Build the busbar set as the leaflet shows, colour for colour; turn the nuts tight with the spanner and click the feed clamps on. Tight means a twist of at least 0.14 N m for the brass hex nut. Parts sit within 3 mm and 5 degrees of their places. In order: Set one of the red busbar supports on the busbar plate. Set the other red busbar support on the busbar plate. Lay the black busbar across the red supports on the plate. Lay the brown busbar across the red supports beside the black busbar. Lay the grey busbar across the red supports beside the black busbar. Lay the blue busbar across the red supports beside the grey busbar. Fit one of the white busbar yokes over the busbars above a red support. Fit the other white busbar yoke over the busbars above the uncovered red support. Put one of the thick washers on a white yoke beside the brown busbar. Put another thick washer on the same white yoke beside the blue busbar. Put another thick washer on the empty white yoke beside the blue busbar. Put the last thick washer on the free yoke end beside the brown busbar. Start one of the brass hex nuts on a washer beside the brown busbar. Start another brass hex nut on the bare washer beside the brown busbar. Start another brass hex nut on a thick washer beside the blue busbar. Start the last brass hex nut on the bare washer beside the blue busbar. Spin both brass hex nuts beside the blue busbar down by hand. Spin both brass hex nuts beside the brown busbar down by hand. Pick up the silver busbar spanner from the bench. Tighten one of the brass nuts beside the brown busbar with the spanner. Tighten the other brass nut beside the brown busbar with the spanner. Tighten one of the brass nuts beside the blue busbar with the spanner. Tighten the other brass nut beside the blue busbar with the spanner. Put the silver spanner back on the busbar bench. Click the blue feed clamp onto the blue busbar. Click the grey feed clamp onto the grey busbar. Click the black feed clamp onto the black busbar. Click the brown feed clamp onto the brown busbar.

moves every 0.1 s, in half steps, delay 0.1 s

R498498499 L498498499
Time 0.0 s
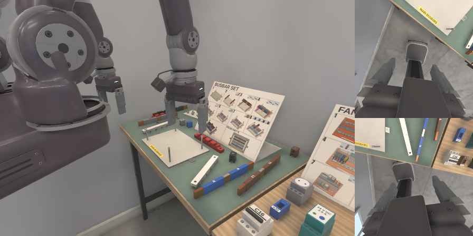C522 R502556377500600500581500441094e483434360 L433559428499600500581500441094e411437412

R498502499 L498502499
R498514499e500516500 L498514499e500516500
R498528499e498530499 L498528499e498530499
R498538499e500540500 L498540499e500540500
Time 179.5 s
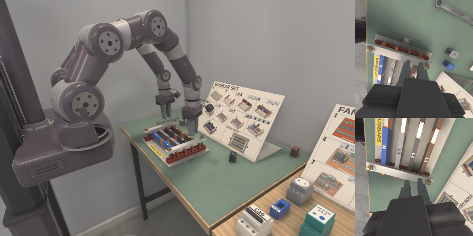C522 R513597445499600500526500596021e479489413 L481598499499600500554501584021e442486479

R519500511501400498500 L518500513501396498500
R516506509501416498500 L515506511501412498500
R511514505501438498500 L511514505501436498500
R505516504500464500500 L506516502500462500500
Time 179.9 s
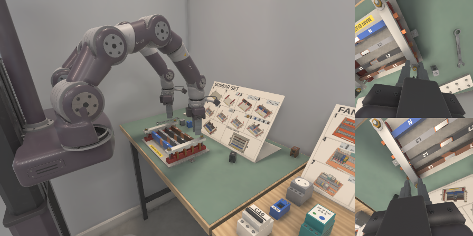C522 R517599448500600500464500593021e481492414 L485600501499600500492500600021e444489481

R500508500500486500500 L502508501500484500500
R498500499
hold
hold
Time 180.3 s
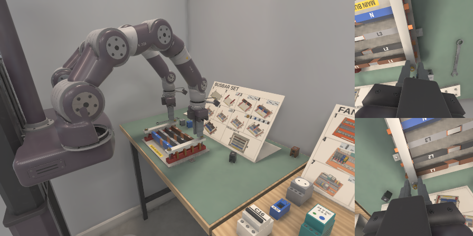C522 R518600448499600500458500591021e482493415 L485601502499600500484500599021e445490481

R515502506 L517502500500498500500
R531508512501500498500 L533506502
R523518509 L526516502500498500500
R508522503 L507520500
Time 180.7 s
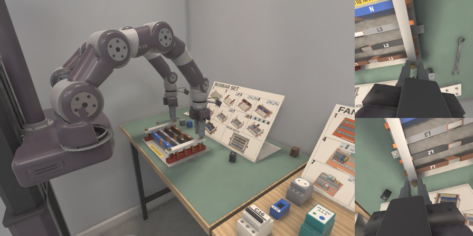C522 R522602450500600500458500591021e484497416 L490603502499600500483500599021e447495481

R497512500 L498512499
R496500499500500500486 L494502498501500498486
hold
hold
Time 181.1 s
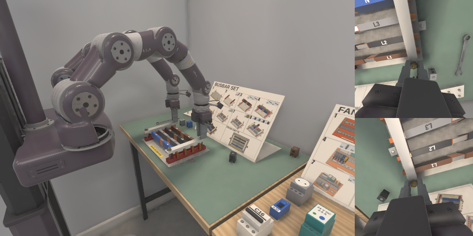C522 R522604450500600500458500591012e485498416 L490605502500600500483500599012e448496481

hold
R500498497501508498500 L498498499500508500500
R500498497500550500500 L498498499500550500500
R500498497500592500500 L498498499500592500500
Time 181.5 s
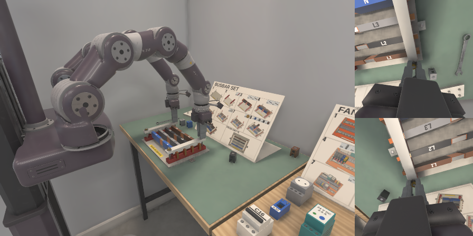C522 R522604450500600500465500594012e485498416 L490605502500600500490500600012e448496481

R500498497500612500500 L498498499502612501500
R500498497502616501500 L498498499502616501500
R500498497502616501500 L498498499502616501500
R500498497500616500500 L498498499503614500500
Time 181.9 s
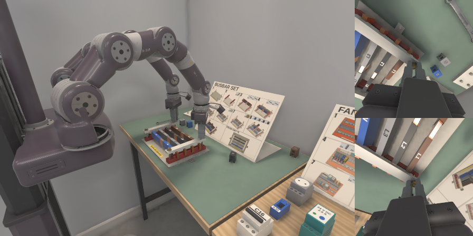C522 R522604450500600501547500588012e485498416 L490605502500600500568500573012e448496481

R500498497500616500500 L498498499503614500500
R500498497502616501500 L498498499502616501500
R500498497502614501500 L498498499502616501500
R500498497502614501500 L498498499503614500500
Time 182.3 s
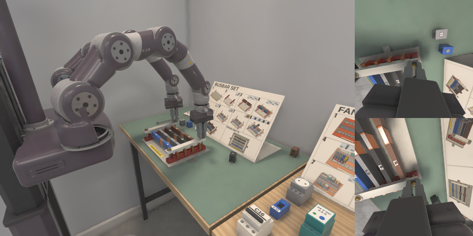C522 R522604450500600500600500509012e484498416 L490605502501600500598500482012e447496481

R500498497500616500500 L497498498503614500500
R498498496500616500500 L497498498503616500500
R498498496502616501500 L497498498502616501500
R498498496502616501500 L497498498502616501500
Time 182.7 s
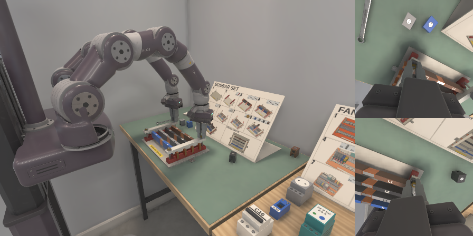C522 R522604450501600500578499437012e484498416 L491605502501600500558499419012e447495481

R498498496502616501500 L497498498503616500500
R498498496502616501500 L497498498504616501500
R498498496502614501500 L497498498504614501500
R498498496502616501500 L497498498503616500500
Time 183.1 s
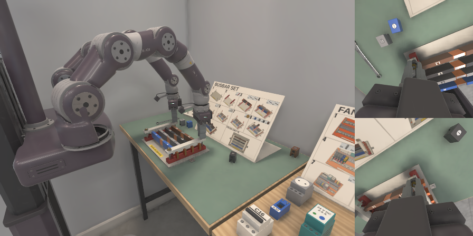C522 R522604450501600500501500400012e484498416 L491605502501600499474500403012e447496481

R498498496502616501500 L497498498503616500500
R497498498502616501500 L497498498504616501500
R497498498502616501500 L497498498504618501500
R497498498502614501500 L498498499503616500500
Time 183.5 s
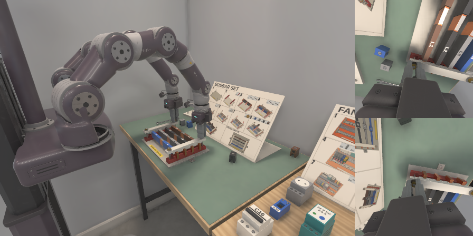C522 R522604450500600500423500436012e484498416 L490605502501600499408500460012e447496481

R498498499502614501500 L498498499502614501500
R498498499502614501500 L498498499502614501500
R498498499502614501500 L498498499503614500500
R498498499502608501500 L498498499503608500500
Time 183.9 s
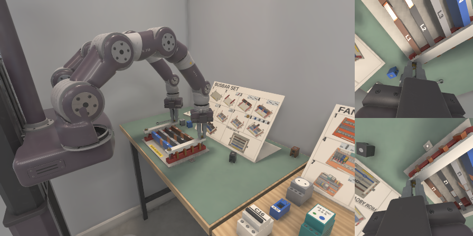C522 R522604450500600500402500519012e485498416 L490605502500600499411500546012e447496481

R498498499500566500500 L498498499500566500500
L498498499500522500500
hold
R500498497500500500500
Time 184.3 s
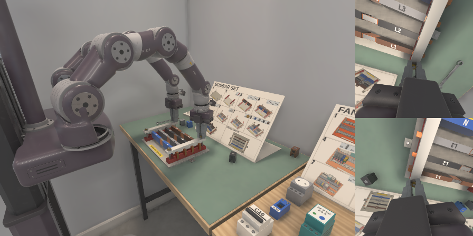C522 R522604450500600500417500556012e485498416 L490605502500600499437500577012e447496481

R500498497500500500510 L498498499500498500510
R500498497500500500509 L498498499500498500509
hold
hold
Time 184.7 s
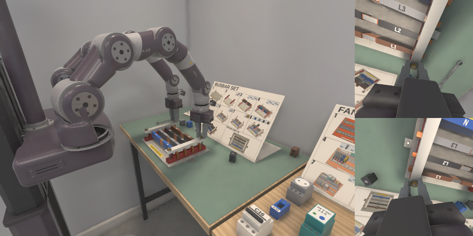C522 R522604450500600500417500556021e485499416 L490605502500600499436500577021e447496481

R496498499500492500500 L498498499500492500500
R496498499500452500500 L498498499500452500500
R498498499500408500500 L498498499500410500500
R500498497500390500500 L498498499498392499500
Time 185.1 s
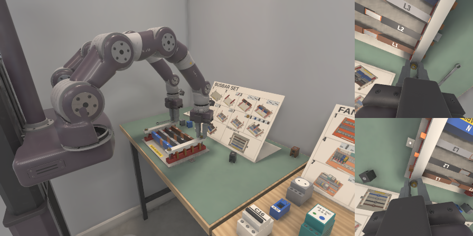C522 R522604450500600500405500532021e485499416 L490605502500600499418500558021e447496481

R498498499500388500500 L498498499498388499500
R498498499500386500500 L498498499500384500500
R498498499501386498500 L498496499500386500500
R498498499501386498500 L498496499500386500500
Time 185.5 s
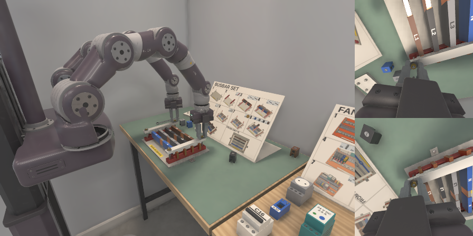C522 R522604450500600500420500440021e485498416 L490605502501600499406500465021e447496481

R498498499498388499500 L497498498498388499500
R498498499498386499500 L500498497498386499500
R498498499500386500500 L498498499497386500500
R498498499500386500500 L498498499498386499500
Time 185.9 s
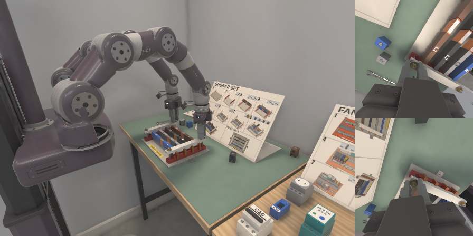C522 R522604450500600500484500401021e485498416 L491605502501600500457500410021e447496481

R498498499500386500500 L498498499500386500500
R498498499500388497500 L498498499498388499500
R498498499500386497500 L498498499498386499500
R498498499500388500500 L498498499498388499500
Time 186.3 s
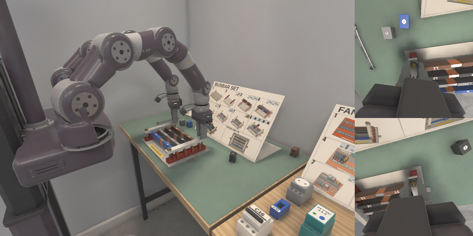C522 R522604450501600500574500432021e484498416 L490605502501600501551500414021e447496481

R498498499500388500500 L498498499498388499500
R498498499498388499500 L498498499498388499500
R498498499498388499500 L498498499497388500500
R498498499500386500500 L498498499497386500500
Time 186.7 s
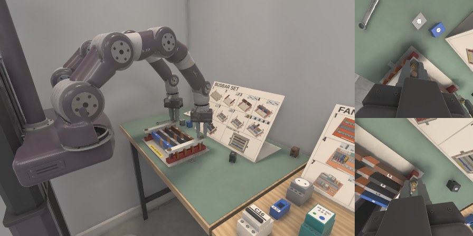C522 R522604450500600500600500502021e485499416 L490605502501600501596499473021e447496481

R497498498501388498500 L497498500500388500500
R497498498501388498500 L497498498500388500500
R498496499498386499500 L497496498498386499500
R500498497498388499500 L498498499498386499500
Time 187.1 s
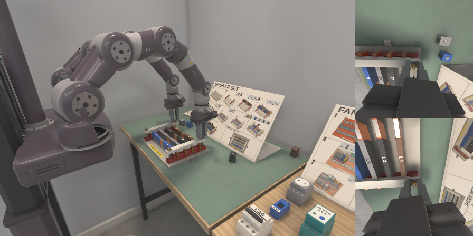C522 R522604450500600500555500584021e485498416 L490605502500600500576500565021e447496481

R498498499501394498500 L498498499500394500500
R498498499501434498500 L498498499500436500500
R498498499500478500486 L498498499501478498486
hold
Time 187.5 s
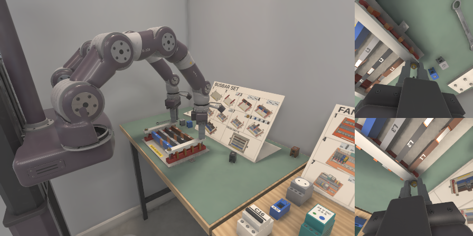C522 R522604450500600500507500600021e485498416 L490605502499600500535500594018e447496481

hold
L498498499500502500500
R500498497500508500500 L498498499500510500500
R500498497500548500500 L498498499500548500500
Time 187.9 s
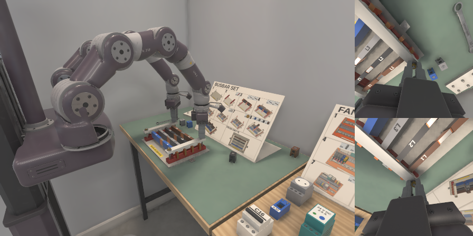C522 R522604450500600500509500600012e485498416 L490605502500600500537500593012e447496481

R500498497500592500500 L498498499502592501500
R500498497500612500500 L498498499502610501500
R500498497500616500500 L498498499502614501500
R500498497502614501500 L498498499503614500500
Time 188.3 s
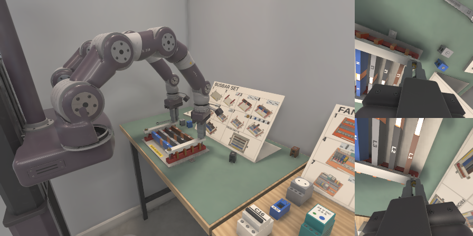C522 R522604450500600500576500565012e485498416 L490605502500600500591500541012e447496481

R500498497502614501500 L498498499503614500500
R500498497500614500500 L498498499502612501500
R500498497500614500500 L498498499502612501500
R500498497502614501500 L498498499503614500500
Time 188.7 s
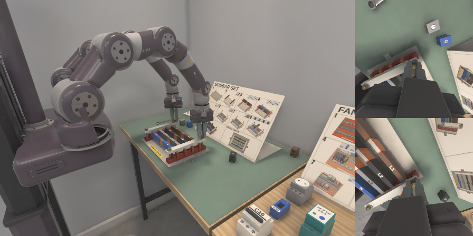C522 R522604450500600500599500484012e484498416 L490605502501600500590499457012e447496481

R500498497502616501500 L498498499503614500500
R498498496500616500500 L498498499503614500500
R498498496500614500500 L498498499502614501500
R498498496502614501500 L497498498503614500500
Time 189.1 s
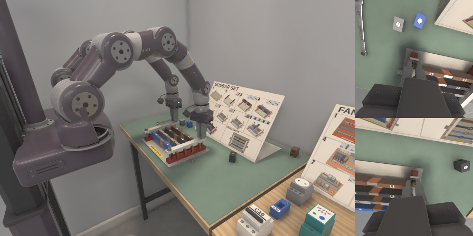C522 R522604450501600500551500414012e484498416 L491605502501600499524499403012e446496481

R498498496502614501500 L497498498503614500500
R498498496502614501500 L497498498504614501500
R498498496502614501500 L497498498504614501500
R498498496502614501500 L498498499503614500500
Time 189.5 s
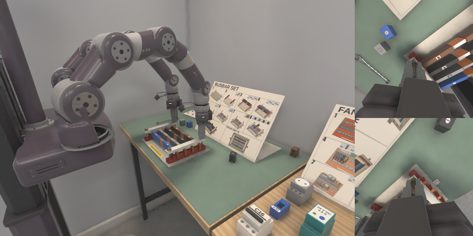C522 R522604450501600500477500403012e484498416 L490605502501600499450500413012e446496481

R498498496502614501500 L498498499503612500500
R497498498502616501500 L498498499503614500500
R498498499502614501500 L498498499503614500500
R498498499502614501500 L498498499503614500500
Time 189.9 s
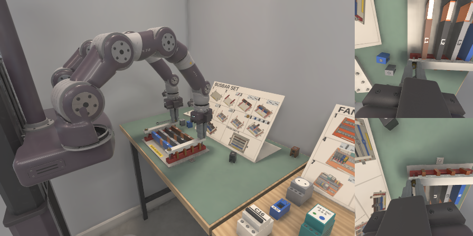C522 R522604450500600500406500465012e485499416 L490605502500600498400500493012e447497481

R498498499502614501500 L498498499503614500500
R500498497502614501500 L498498499503614500500
R500498497500608500500 L498498499503606500500
R500498497500566500500 L498498499503566500500
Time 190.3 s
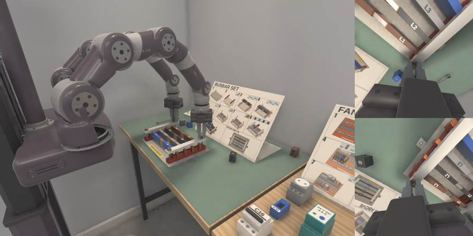C522 R522604450500600500408500539012e485499416 L490605502500600499423500563012e447497481

R500498497500522500500 L498498499501522498500
hold
hold
R498498499500498500510 L498498499500500500510
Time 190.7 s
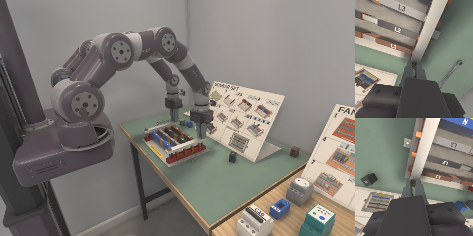C522 R522604450500600500417500556012e485499416 L490605502500600499436500577012e447497481

R500498497500498500509 L498498499500500500509
hold
hold
R496498499500492500500 L497498498500492500500
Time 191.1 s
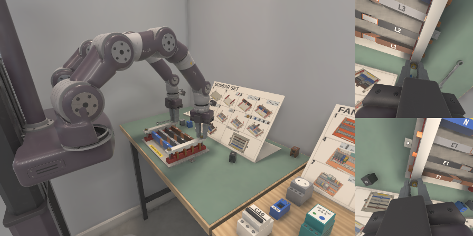C522 R522604450500600500417500556022e485499416 L490605502500600499436500577021e447497481

R496498499500452500500 L498498499500452500500
R498498499500408500500 L498498499500408500500
R498498499500390500500 L498498499498390499500
R498498499500386500500 L498498499498386499500
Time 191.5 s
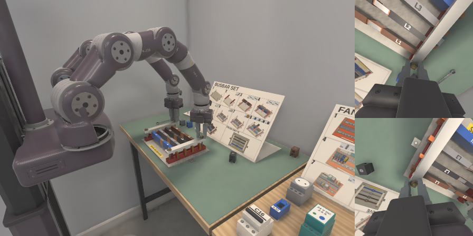C522 R522604450500600500400500501021e485499416 L490605502500600499404500530021e447497481

R498498499501386498500 L498498499500386500500
R498498499501384498500 L498498499500386500500
R500498497498386499500 L500496497498386499500
R498498499498386499500 L498498499498386499500
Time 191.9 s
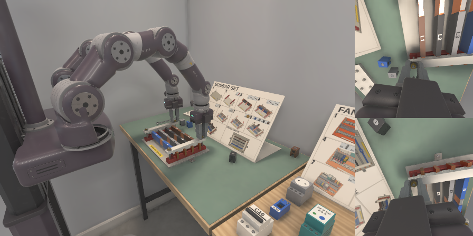C522 R522604450500600500427500431021e485499416 L490605502501600500411500455021e446497481

R498498499500386500500 L498498499498386499500
R498498499500386500500 L498498499498386499500
R498498499500386500500 L498498499497386500500
R498498499501388498500 L497498498497388500500
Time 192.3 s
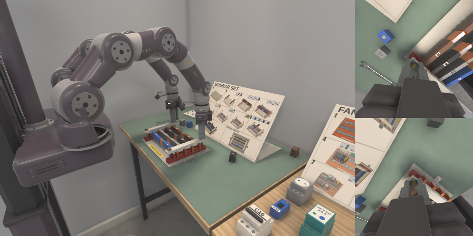C522 R522604450500600500516500401021e485499416 L490605502502600500487500401021e446496481

R498498499500386497500 L498498499500386500500
R498496499498386499500 L498498499500386500500
R498498499498386499500 L498498499498386499500
R498498499500386500500 L498498499498386499500
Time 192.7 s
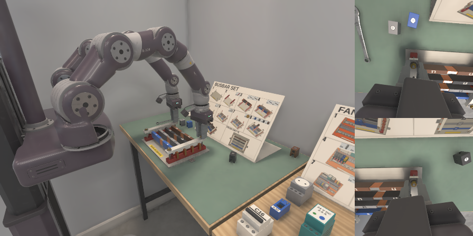C522 R522604450500600500580500440021e484498416 L490605502501600501560500420021e446496481

R498498499500386500500 L498498499498386499500
R498498499498386499500 L498498499498384499500
R497498498500388497500 L498498499498388499500
R498498499501388498500 L497498500498388499500
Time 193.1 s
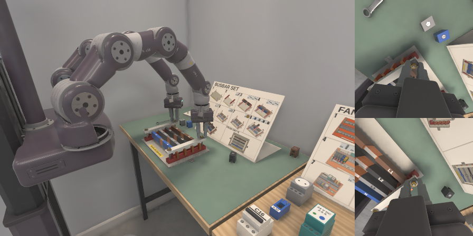C522 R522604450500600500594500533021e484498416 L491605502500600501600500505021e446497481

R498498499500386500500 L496498499498386499500
R498498499498384499500 L498498499498386499500
R498498499498386499500 L500498497500388500500
R498498499500394500500 L498498499500394500500
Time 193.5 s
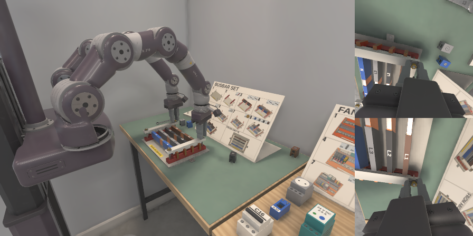C522 R522604450500600500535500594021e485499416 L490605502500600501561500580021e447497481

R498498499501436498500 L498498499498434499500
R500498497501478498486 L497498498500478500486
hold
L498498499500500500500
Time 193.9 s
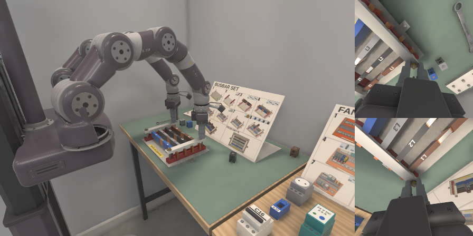C522 R522604450500600500506500600012e485498416 L490605502500600500535500594012e446497481

hold
R497498498500510500500 L498498499500508500500
R497498498500550500500 L498498499500548500500
R497498498500592500500 L498498499500592500500
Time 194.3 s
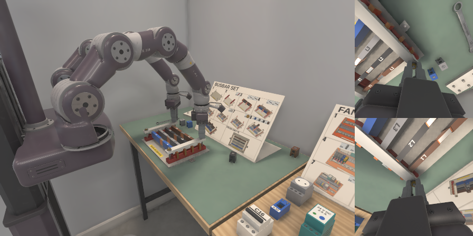C522 R522604450500600501514499599012e484498416 L490605502500600500542500591012e446497481

R497498498502610501500 L498498499502610501500
R498498499500614503500 L498498499503614500500
R498498499500614503500 L498498499503614500500
R498498499502612501500 L498498499502612501500
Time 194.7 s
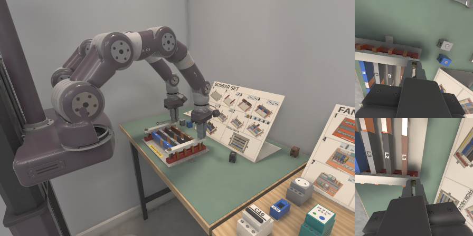C522 R522604450500600500588500547012e485498416 L490605502500600501598499520012e446497481

R498498499502614501500 L498498499502614501500
R498498499502614501500 L498498499502614501500
R498498499502614501500 L498498499502614501500
R498498499502614501500 L497498498503614500500
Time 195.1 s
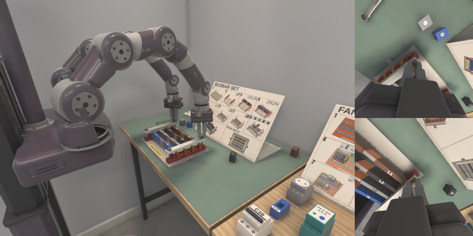C522 R522604450501600500593499462012e484498416 L490605502501600500578499438012e446497481

R500498497502614501500 L497498498503614500500
R500498497502614501500 L497498498502614501500
R500498497502612501500 L497498498502612501500
R500498497502612501500 L497498498503612502500
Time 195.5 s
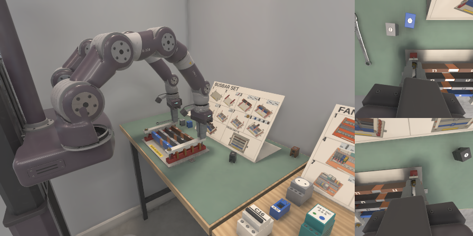C522 R522604450501600500541499409012e484498416 L491605502502600499514499401012e446497481

R500498497502614501500 L497498498504614501500
R500498497502614501500 L497498498503614500500
R500498497502614501500 L497498498503616500500
R500498497502612501500 L497498498503612500500
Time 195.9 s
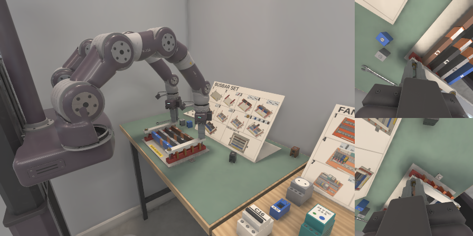C522 R522604450500600500456500410012e485499416 L491605502501600499433500426012e446497481

R500498497500614500500 L497498498503614500500
R500498497500614500500 L498498499504614501500
R500498497500614500500 L498498499504614501500
R498498496500614500500 L498498499503614500500
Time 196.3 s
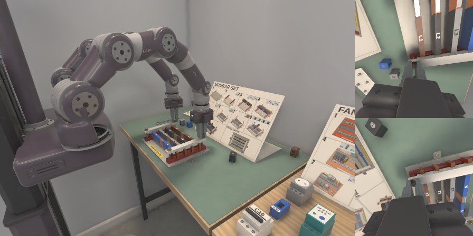C522 R522604450500600500403499476012e485499416 L490605502500600499400500504012e446497481

R498498496500612500500 L498498499502612501500
R498498496500606500500 L498498499503606500500
R498498496500566500500 L498498499501566498500
R498498496500522500500 L498498499500522500500
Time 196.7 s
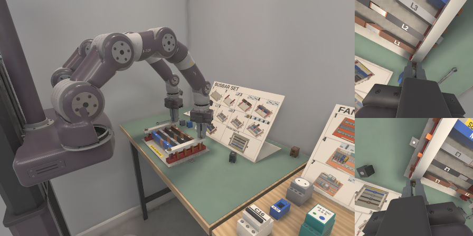C522 R522604450500600500416500554012e485499416 L490605502500600499435500576012e446497481

hold
hold
R498498496500498500510 L498498499500500500510
R498498496500498500509 L498498499500500500509
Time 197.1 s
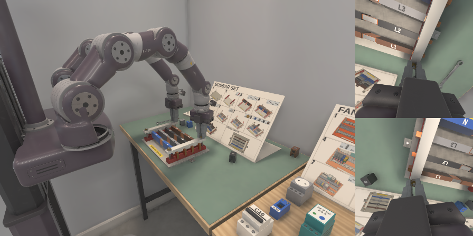C522 R522604450500600500417500556012e485499416 L490605502500600499436500577012e446497481

hold
hold
R498498499500492500500 L498498499500492500500
R498498499501452498500 L498498499500450500500
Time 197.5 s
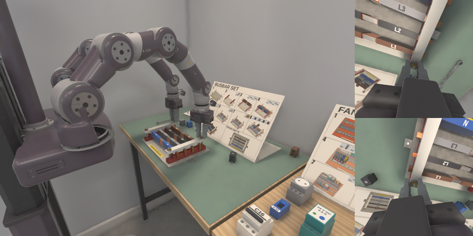C522 R522604450499600500416500554021e485499416 L490605502500600499435500576021e446498481

R498498499501408498500 L498498499500408500500
R498498499498390499500 L497498498498390499500
R498498499498386499500 L497498498498386499500
R497498500500386500500 L498498499500386500500
